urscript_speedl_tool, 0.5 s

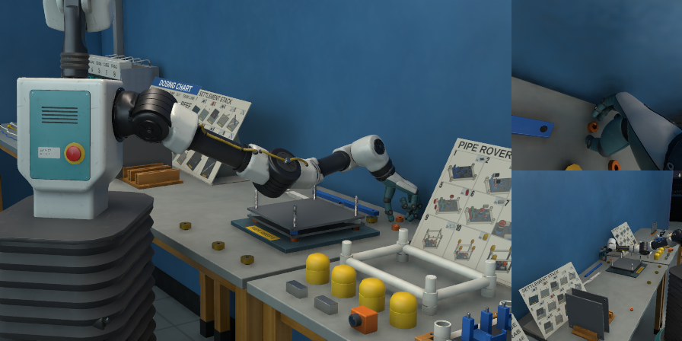R 400 601 2064, 0 100 0, 97 0 23, 35, tips 15 22 124, 24 72 125, 6 72 125, -10 40 66, -21 39 60. Base. Camera 615, 0 22 98, 100 0 0

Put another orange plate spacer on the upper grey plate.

speedl(in_tool([0.000, 0.000, 0.000, 0.00, 0.00, 0.00]), a=5)
rq_move(201)
set_thumb([0.000, 0.014, 0.000])
set_index([0.000, -0.019, 0.001])
set_middle([0.000, -0.018, 0.000])
set_ring([0.000, 0.000, 0.000])
set_little([0.000, 0.000, 0.000])
set_base([0.000, 0.000, 0.000])
